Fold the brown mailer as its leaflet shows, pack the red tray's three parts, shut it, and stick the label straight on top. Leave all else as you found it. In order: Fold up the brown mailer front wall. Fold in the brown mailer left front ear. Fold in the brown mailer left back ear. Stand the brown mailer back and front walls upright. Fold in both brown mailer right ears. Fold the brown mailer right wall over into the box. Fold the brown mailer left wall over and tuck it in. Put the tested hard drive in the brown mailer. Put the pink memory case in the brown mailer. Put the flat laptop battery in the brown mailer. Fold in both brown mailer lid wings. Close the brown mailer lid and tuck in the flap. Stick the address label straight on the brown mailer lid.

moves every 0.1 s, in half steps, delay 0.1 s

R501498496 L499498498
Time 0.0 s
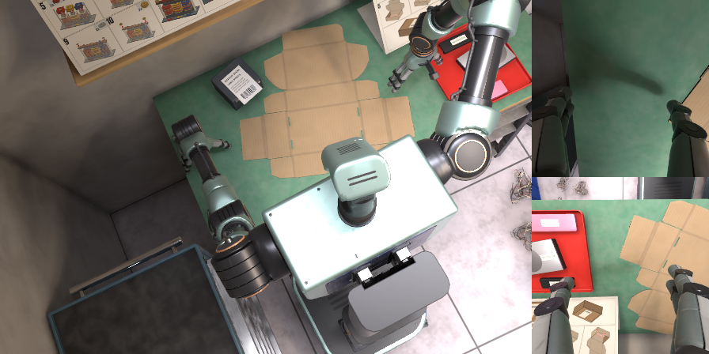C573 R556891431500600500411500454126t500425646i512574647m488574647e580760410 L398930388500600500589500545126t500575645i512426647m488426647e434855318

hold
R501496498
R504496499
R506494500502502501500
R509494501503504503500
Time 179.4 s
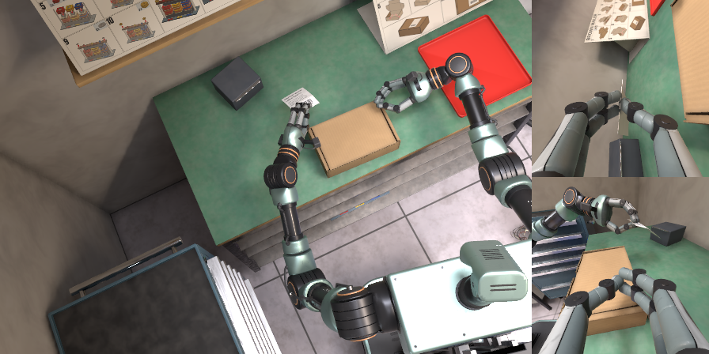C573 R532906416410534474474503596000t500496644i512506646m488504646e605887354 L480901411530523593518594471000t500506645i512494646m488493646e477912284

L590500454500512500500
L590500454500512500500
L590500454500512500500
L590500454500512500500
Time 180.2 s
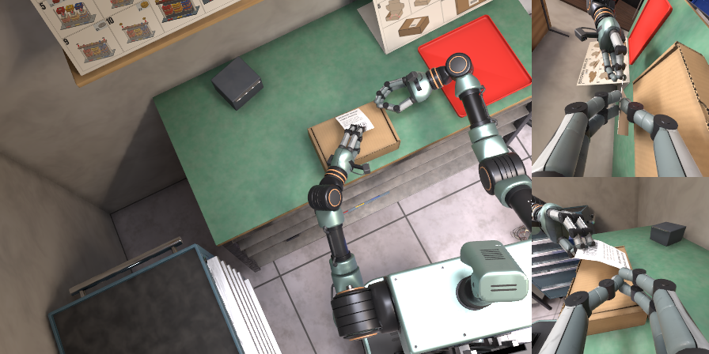C573 R532906416410534474474503596000t500496644i512506646m488504646e605887354 L517901393543524587513594468000t500506645i512494646m488493646e508921272

hold
Lm500509497
hold
L501498498
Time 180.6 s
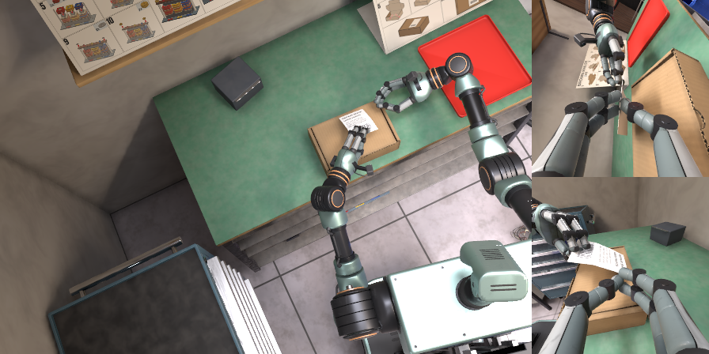C573 R532906416410534474474503596000t500496644i512506646m488504646e605887354 L517902392544524587513594468000t500506645i512494646m488493647e511921271

R493502492 L500502500501500498500
R474508485 L498510507503500491500
R460512479500498500500 L497518509505500490500
R458512477 L497522503
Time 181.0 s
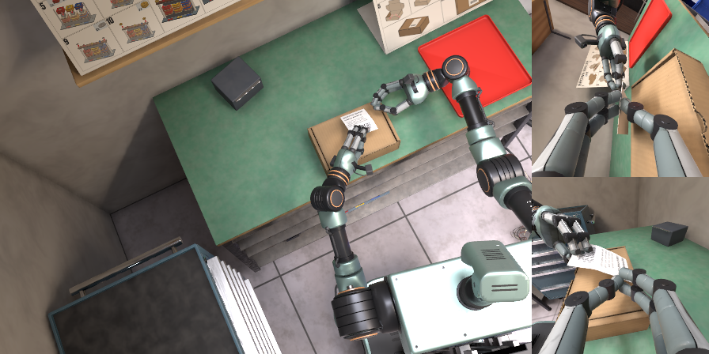C573 R528907415410534474474503596000t500496644i512506646m488504646e604887353 L517903394545521587517594469000t500506645i512494646m488494647e510921271

R457514475 L501524496496500495500
R459514477 L503524491488500493500
R459512477 L505520488479500492500
R458512477 L503518491472500490500
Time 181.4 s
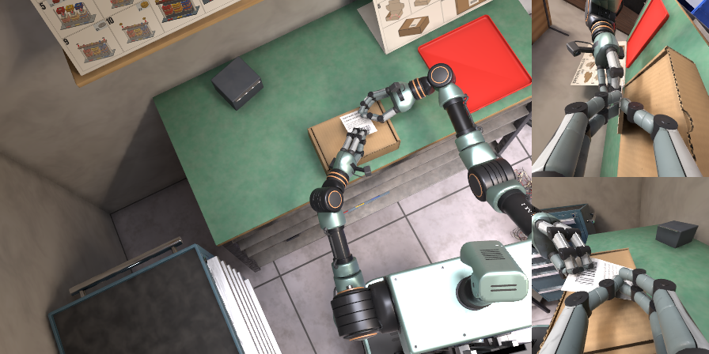C573 R519910410410534474473503596000t500496644i512506646m488504646e599888351 L518909393545523586521591465000t500506645i512494646m488494647e510921269

R468516483500498500500 L502512493476500491500
R484524490
R499522498
R504518499
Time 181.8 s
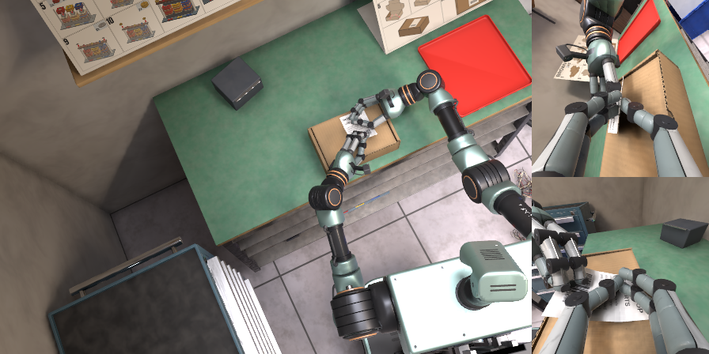C573 R513915408410534472472504596000t500496644i512506646m488504646e595888350 L518911392547532582525585453000t500506645i512494646m488494647e509921271

R504512499
R503516497t500500499m500501500
R503518497
R505518496t500510495i500493497m500494498
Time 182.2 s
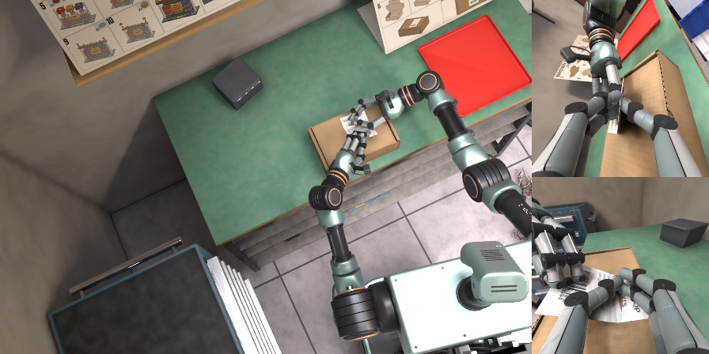C573 R513916408410533473472503596000t500495644i512506646m488502645e595887350 L518911392547532583525585453000t500507645i512494646m488494647e509921271

R505518496t500520489i500485493m500486494
Rt500524485i500482490m500482490
hold
Ri500484491 L501496498t500495498i500505498m500505498
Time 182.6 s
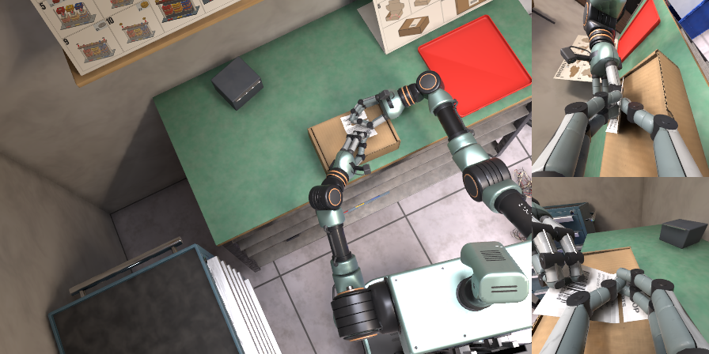C573 R513916408410533473472502596000t500500642i512503644m488501645e595886351 L518911392547532583525585453000t500507645i512494646m488494647e509921271

Rt500520487 L503496495t500499500i500501500m500501500
Rm500482491 L505494494t500502500i500498500m500498500
Rt500520487 L504494493t500503500i500497500m500497500
Rt500518489i500487493m500485493 L506494492t500504500i500496500m500496500
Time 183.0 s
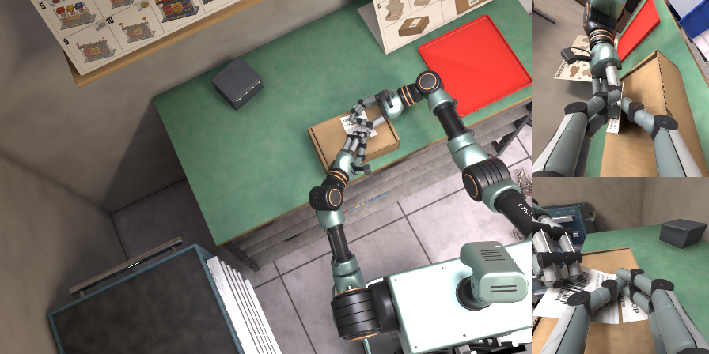C573 R513916408410533473472502596000t500500642i512503644m488500644e595886351 L518911392547532583525585453000t500509646i512493646m488493647e509921271

Rt500512493i500491496m500490496 Lt500505499i500495500m500493500
Rt500506496i500496498m500495498 L504494493t500504499i500495501
Rt500500499i500501500m500500501 Lt500503499
Rt500497501i500504501m500504502 L504496493t500502499m500499500
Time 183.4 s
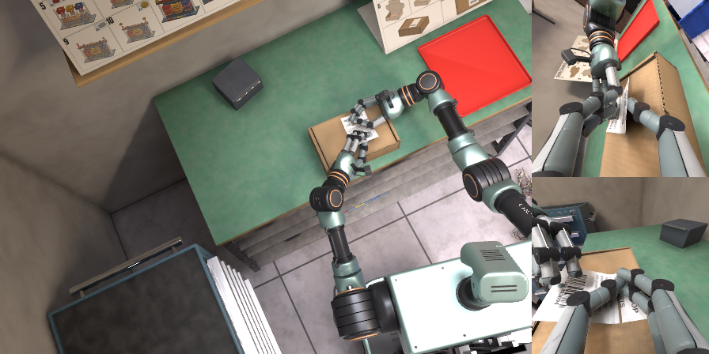C573 R513916408410533473472503596000t500498643i512504645m488500644e595886350 L518911391546532583525585453012t500516646i512488646m488486647e510921271

L504496493t500500499i500499500
Rt500498500
Rm500505502 L504494493
L504496493t500498499
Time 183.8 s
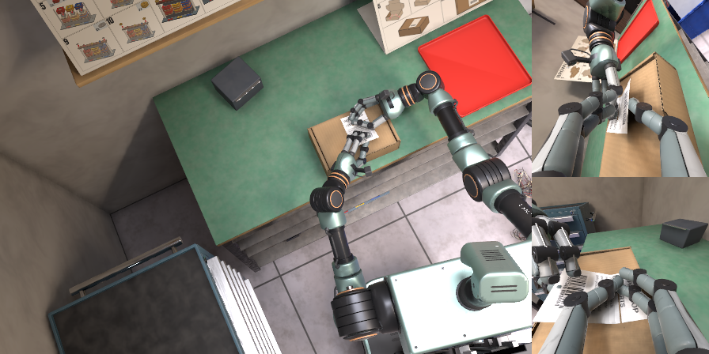C573 R513916408410533473472503596000t500495643i512507646m488500644e595886350 L518911390546532583525585453015t500518646i512487647m488486647e510921270

Rt500499500 L504496493t500497499
Ri500499500 L504496493
Rt500499500m500506502 L504496493t500497499
Rm500506503 L503496491t500497499
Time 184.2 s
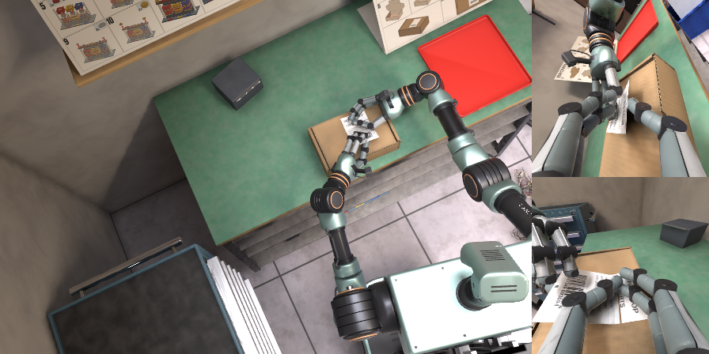C573 R513916408410533473472503596000t500495643i512507646m488500644e595886350 L519911390546532583525585453014t500517646i512486647m488486647e510921270

Rt500498500
L504496493
Rm500507503 L504496493t500497498
L503496491
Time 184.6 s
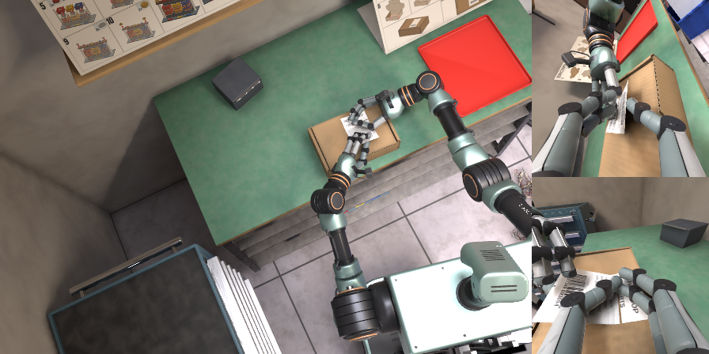C573 R513916408410533473472503596000t500494642i512506646m488500644e595886350 L519911389546532583525585453013t500516646i512486647m488486647e511921269

hold
L504496493
Rt500498500 L504496493
L504496493t500498499
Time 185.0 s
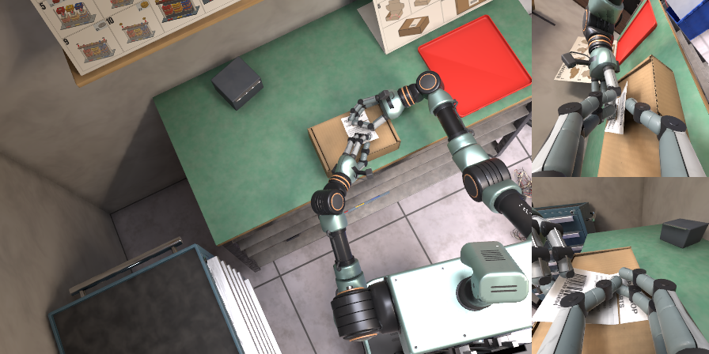C573 R513916408410533473472503596000t500494642i512506646m488500643e595886350 L519911389546532583525585453012t500515645i512486647m488486647e511921268

Rm500508504 L504496493
Rt500498501
Lt500500501
Rm500508503 Lt500501501
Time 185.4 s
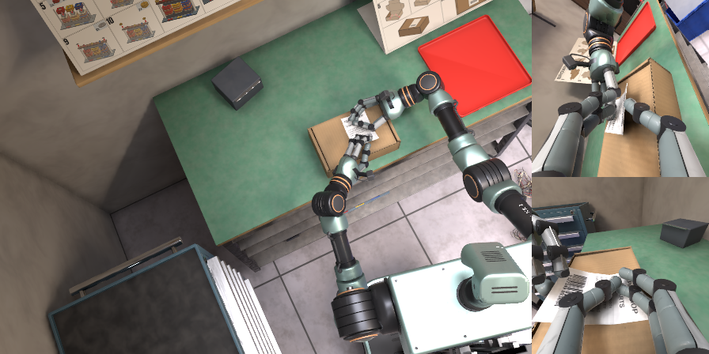C573 R513916408410533473472503596000t500493642i512506646m488500644e595886350 L520910387547532583525585453010t500514644i512486647m488486647e511921268

hold
hold
hold
hold
L497500503
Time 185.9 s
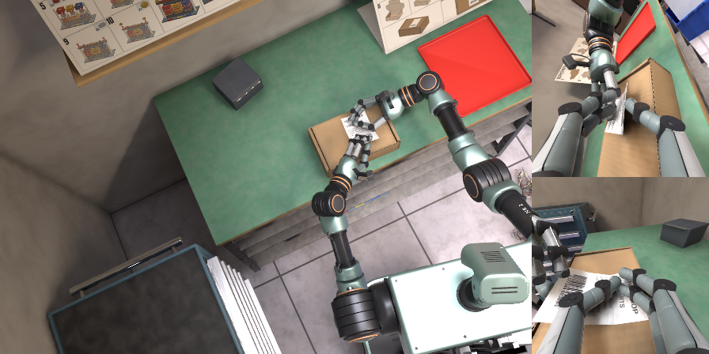C573 R513916408410533473472503596000t500493642i512506646m488501643e595886351 L520910387547532583525585453011t500514645i512486647m488486647e511921268

hold
hold
hold
R506514500 L486492473t500507501i500493500m500494500
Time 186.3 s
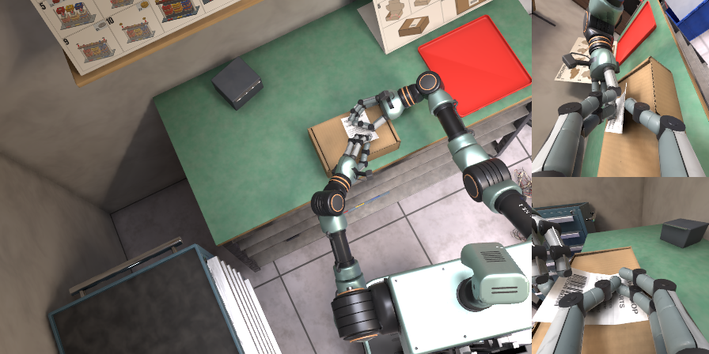C573 R513916408410533473472503596000t500493642i512506646m488500643e595886351 L519910388547532583525585453011t500514645i512486647m488486647e511921268

R506510500 L471482446t500516501i500485500m500485500
R508508500 L455480441t500518500i500482500m500482500
R510506499 L445478450
R514506485501494498500 L441480457
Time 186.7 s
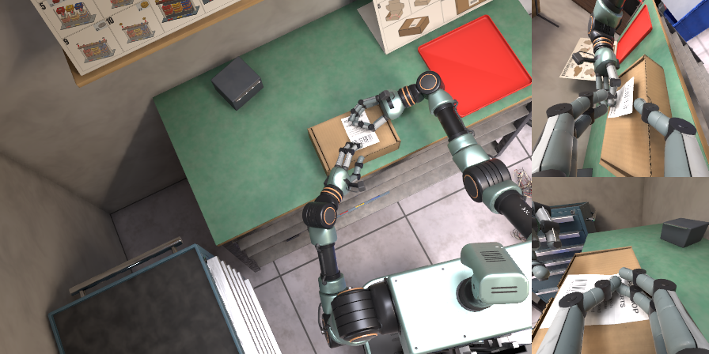C573 R513916408410533472472503596000t500492642i512506646m488502644e595887350 L512907378547532583525585453041t500530646i512472647m488472647e498920259

R520506469499486498500t500504498i500496498m500503501 L442480459
R521508460499482498500t500515493i500489495m500491496 L449480461t500501500
R519510459499484498500t500524486i500482491m500478489 L453480464
R517510461499484498500t500520488m500479489 L457482467
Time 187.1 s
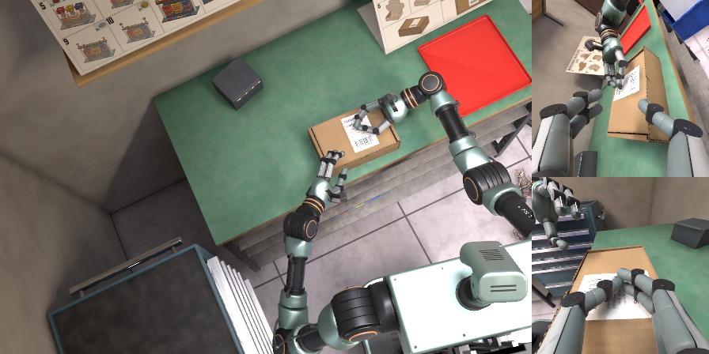C573 R516916402413534465463503593000t500498640i512503644m488506645e596889349 L500903370547532582525585453049t500534645i512467647m488467647e467908247

R513508467498488499500t500510494i500490495m500487494 L465486475
R511506476498490499500t500503498i500496498m500494498 L473490481
R510506478500492500500t500497501i500501500m500499500 L478492484
R512506478500492500500t500492504i500505502m500503502 L476492482501498502500
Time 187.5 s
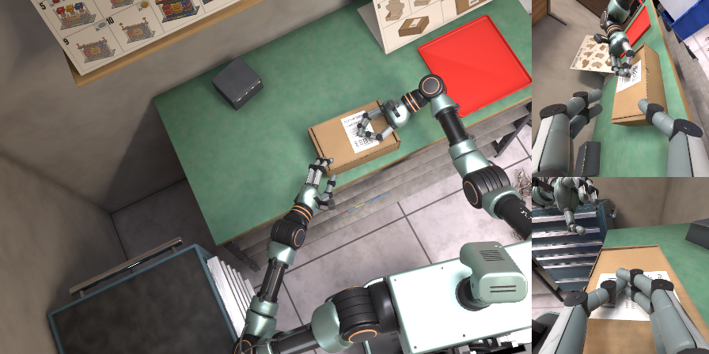C573 R518916397416534458456503590000t500500639i512502644m488503645e596891347 L493901365547532582525585453050t500534645i512467647m488467647e445886240

R511506476499490498500 L478490482
R515508468498486499500t500494503 L490492488500500500500
R520508463498482499500
R537508476t500509496i500493497m500490496
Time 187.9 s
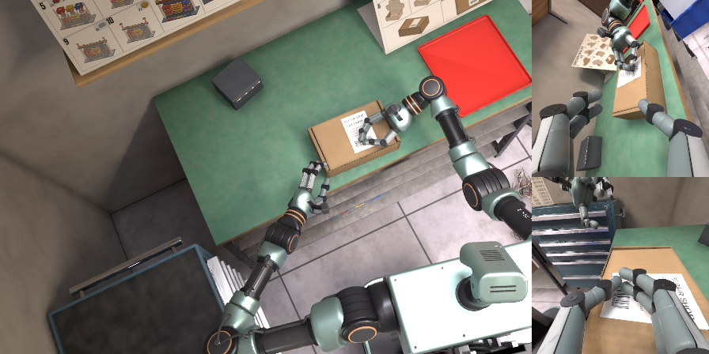C573 R520916392419533451449502586000t500493643i512506646m488508647e596892346 L489900362546532582525585453050t500534645i512467647m488467647e432861243

R546508501t500520489i500485493m500481491
R529508533499510498500t500524486i500482490m500477488
R501504558499522498500t500517489i500486492m500483491
R484502570499530498500t500509495i500492496m500492496
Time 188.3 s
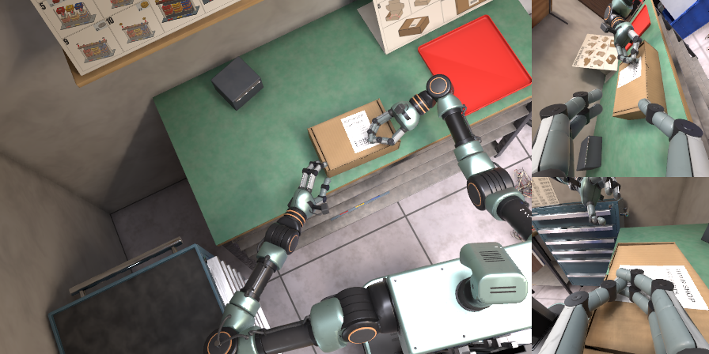C573 R525916394419533452450503587000t500501640i512502644m488499644e599893346 L489899362546532583525585453050t500534645i512467647m488467647e432861243

R477502570499532498500t500503498i500497499m500498499
R477502568501532498500t500497501i500502501m500503502
R475502562501530498500t500494503i500504502m500506503
R464504532500520500500t500495502i500504501
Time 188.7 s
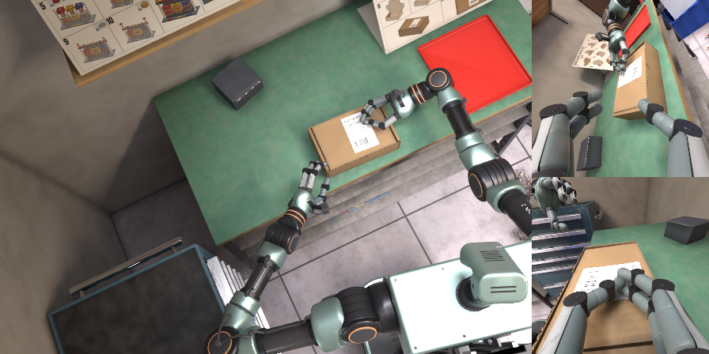C573 R520916409411534471470503595000t500498641i512504645m488500644e599888351 L489900362546532583525585453050t500534645i512467647m488467647e432861243

R452506500500510500500i500503501
R444506481t500496501m500505502
R450506473
R476506457499488498500i500499500m500506503
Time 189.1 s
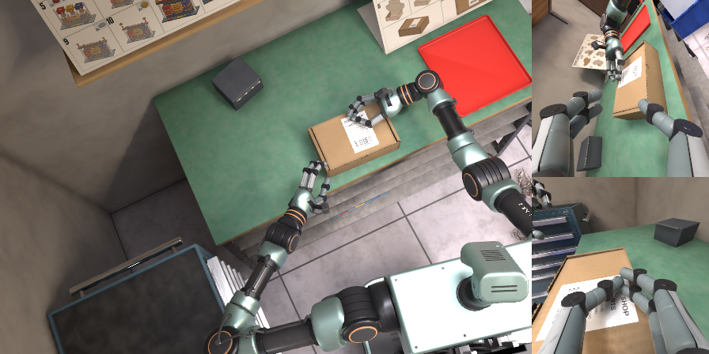C573 R510916410409534477476503597000t500496641i512507646m488501645e594886351 L489900363546532583525585453050t500534645i512467647m488467647e432861243

R509508439500476500500t500496502
R526510427500470500500
R530510426499470498500t500509496i500492496m500491496
R531512424498468499500t500520489i500485492m500481490
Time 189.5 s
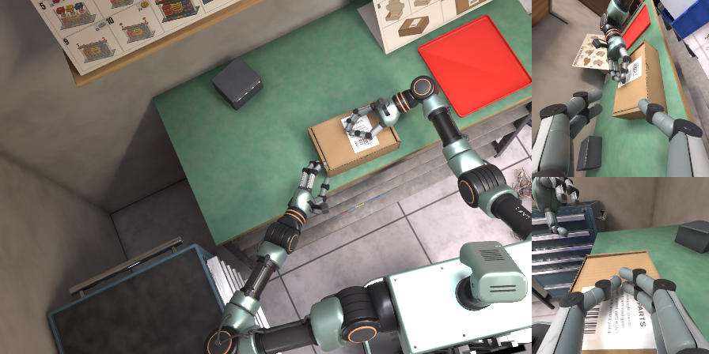C573 R511916398413534463461502592000t500493643i512506646m488509648e592889347 L489900363546532583525585453050t500534645i512467647m488467647e432861243

R528512429498470499500t500524486i500482490m500476487
R520508454499480498500t500517490i500486492m500483491
Rt500508495i500492496m500490495
Rt500502499i500497499m500495498
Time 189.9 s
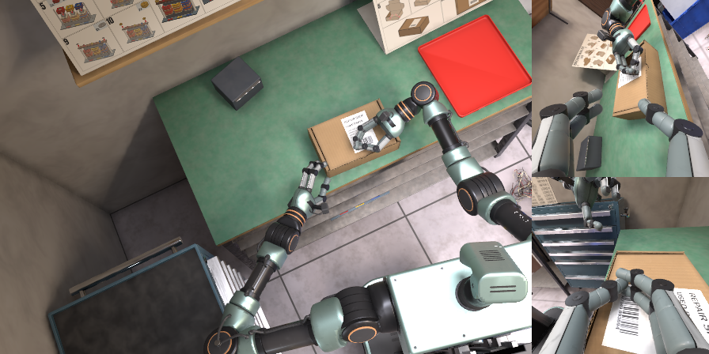C573 R515916387421534449447502585000t500502639i512502644m488502644e592893343 L489900362546532583525585453050t500534645i512467647m488467647e432861243

Rt500496502i500502501m500500501
Rt500493503i500504502m500503502
R503506495
R513490500t500492503i500505502m500505502
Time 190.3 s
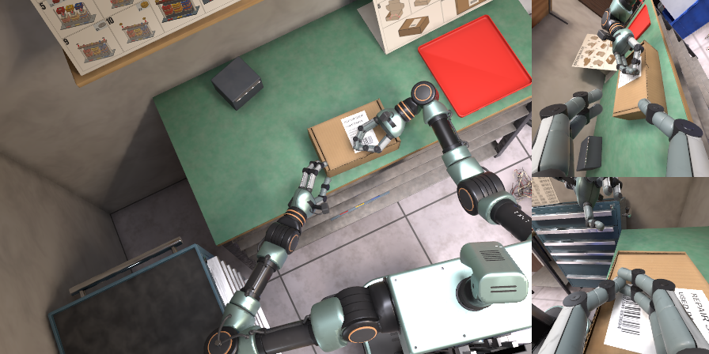C573 R515916387421534449446502584000t500498641i512505645m488503645e592893343 L489900362546532583525585453050t500534645i512467647m488467647e432861243

R533460511t500483504i500512502m500514503
R558440524t500475503i500520501m500523502
R581448534500502500500t500477501i500519500m500523500
R598460539t500486500m500515499
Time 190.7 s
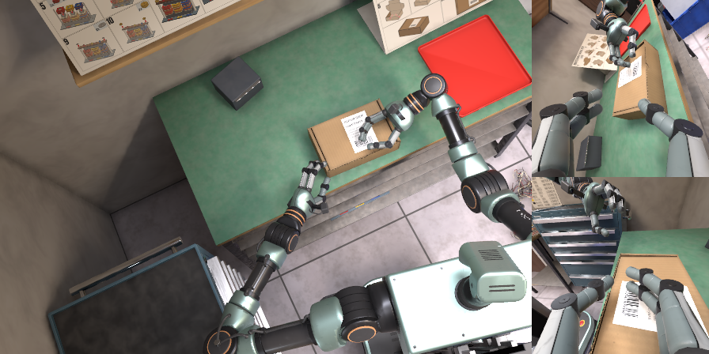C573 R523909390421535449447503585024t500478645i512519647m488520648e595894344 L489900363546532583525585453050t500534645i512467647m488467647e432861243

R598468541
R596468540t500499501m500502500
R593468539498502501500
R576472531t500501501m500499500
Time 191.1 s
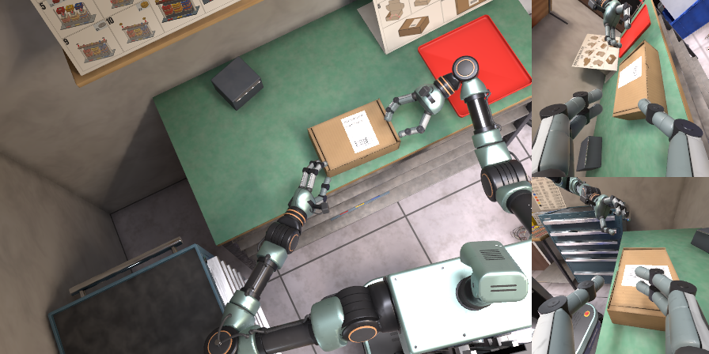C573 R544902399421534450448503585043t500469645i512528647m488530647e607892351 L489900363546532583525585453050t500534645i512467647m488467647e432861243

R538486514t500501500
R511496501t500501500
Rt500501500
Rt500501500m500499499
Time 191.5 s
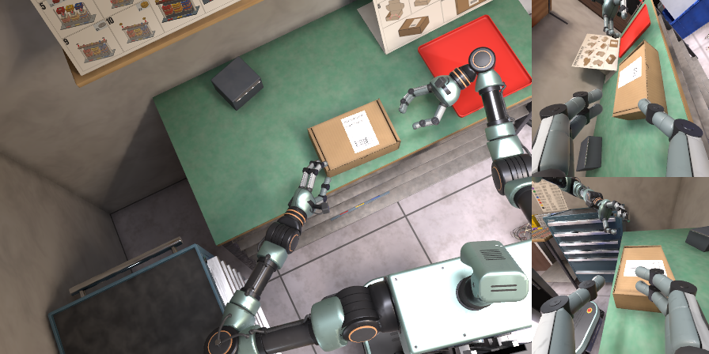C573 R551899403420534450448504585042t500470645i512528647m488529647e613889354 L489900363546532583525585453050t500534645i512467647m488467647e432861243

Rt500501500
hold
hold
hold
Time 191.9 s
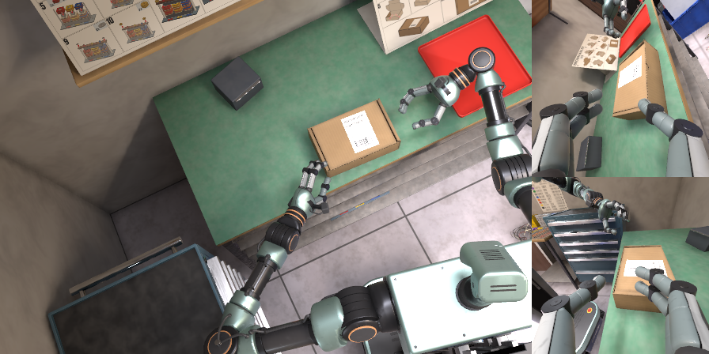C573 R551899403420534450448504585040t500471645i512528647m488528646e613889354 L489900363546532583525585453050t500534645i512467647m488467647e432861243

hold
hold
hold
hold
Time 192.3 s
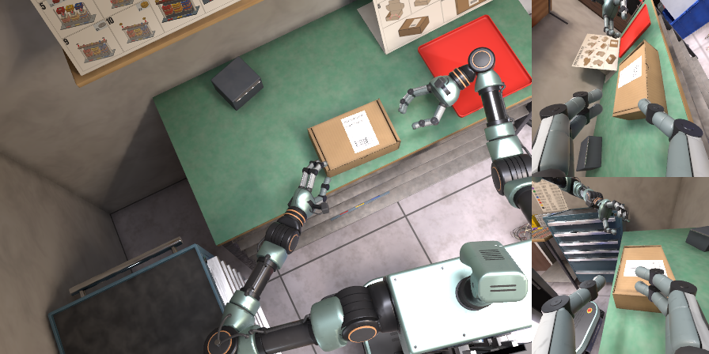C573 R551899403420534450448504585040t500471645i512528647m488528646e613889354 L489900363546532583525585453050t500534645i512467647m488467647e432861243

hold
hold
